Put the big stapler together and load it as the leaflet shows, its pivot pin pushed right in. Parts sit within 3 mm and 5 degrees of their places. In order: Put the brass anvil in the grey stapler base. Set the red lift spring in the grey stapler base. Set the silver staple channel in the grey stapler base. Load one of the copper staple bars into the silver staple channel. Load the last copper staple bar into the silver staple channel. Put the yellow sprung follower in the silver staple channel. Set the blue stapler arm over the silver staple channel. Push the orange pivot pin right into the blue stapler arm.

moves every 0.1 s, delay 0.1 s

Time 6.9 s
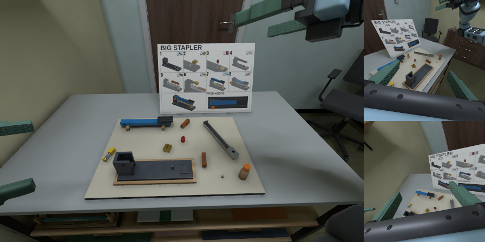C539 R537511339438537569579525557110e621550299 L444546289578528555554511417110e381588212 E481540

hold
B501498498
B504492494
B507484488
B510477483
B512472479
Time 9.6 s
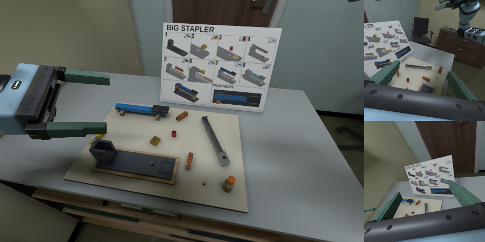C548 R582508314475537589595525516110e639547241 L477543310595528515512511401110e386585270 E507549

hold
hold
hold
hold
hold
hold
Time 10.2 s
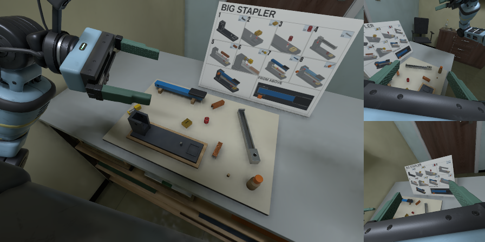C551 R594507302489537592597525501110e639546221 L489542314596528500497511401110e393585287 E516551

hold
L504513504497497505487
L508526508493494511474
L510534511490489516500
L511537512488485521477
L511537511488483522500
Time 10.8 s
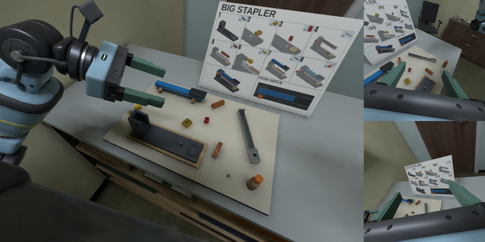C551 R594507302489538592597525501110e639546221 L493556318586550509511498401072e393580291 E516551

L510535511488481522487
L510534511489479522500
L510533511491478521487
L510535511492478520500
L510536511493478519500
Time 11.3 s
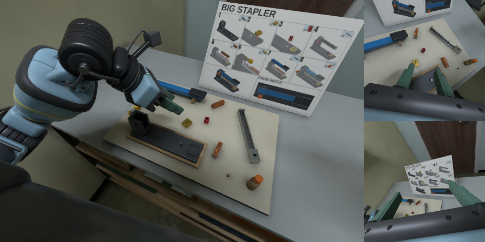C550 R594507302489538592597525501110e639546221 L499575325552582523551491414046e407574303 E516551

L511534510496480516500
L510530509498485512500e524495510
L507524507498491508500e512495506
L505518506499496504500
L503510503
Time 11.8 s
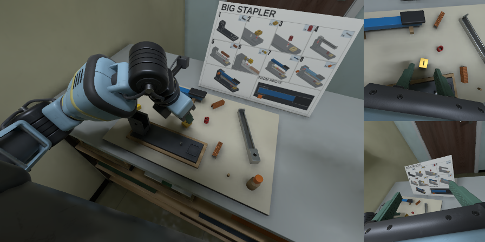C551 R594507302489537592597525501110e639546221 L503590329528592528571500430046e419573307 E516551

hold
hold
hold
hold
Le497494502
Le492483506
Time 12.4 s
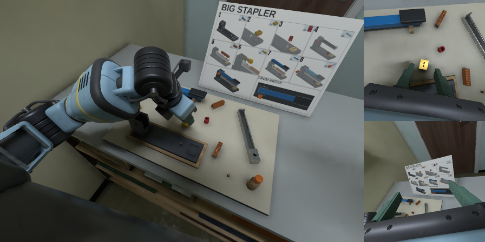C551 R594507302489537592597525501110e639546221 L504591329528592528571500429046e418573307 E516551

Le489475508
L500500500e489472508
Le490472507
Le492472506
Le493472505
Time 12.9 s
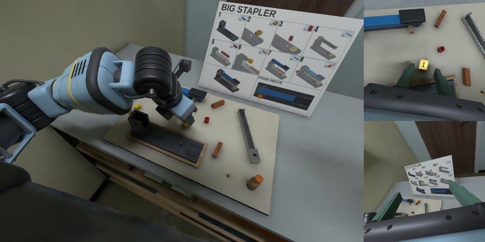C551 R594507302489537592597525501110e639546221 L504591329528592529571500430046e413558311 E516551

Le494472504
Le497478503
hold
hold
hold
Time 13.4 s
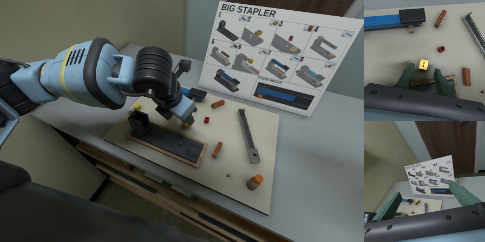C551 R594507302489537592597525501110e639546221 L504591329528592528571500430046e412549313 E516551

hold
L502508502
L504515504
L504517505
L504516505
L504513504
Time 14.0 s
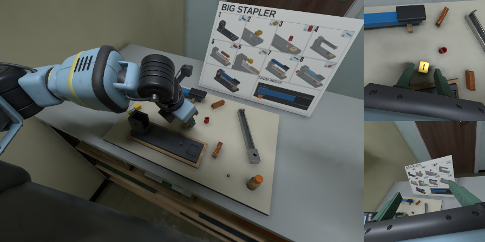C551 R594507302489538592597525501110e639546221 L505597331528592528571500430046e413553312 E516551

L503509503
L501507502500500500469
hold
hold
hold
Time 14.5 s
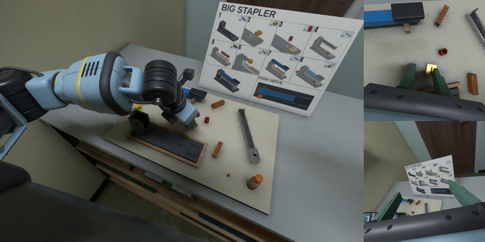C550 R594507302489537592597525501110e639546222 L507599332530591528570498429024e413554313 E516551

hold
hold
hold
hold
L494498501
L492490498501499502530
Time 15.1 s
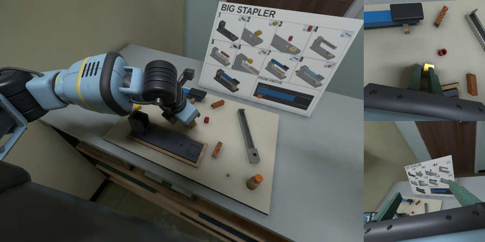C550 R594507302489537592597525501110e639546222 L506599332530591528571499429015e413554313 E516551

L497483493501499501500
L503482490
L505487491500499500500
L505494495
L503498498
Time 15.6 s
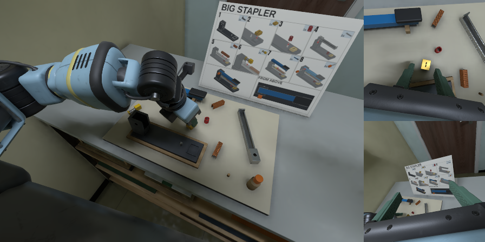C550 R594507302489537592597525501110e639546221 L506591328528591529572500431046e415551313 E516551

hold
hold
hold
L502508502
L504515504
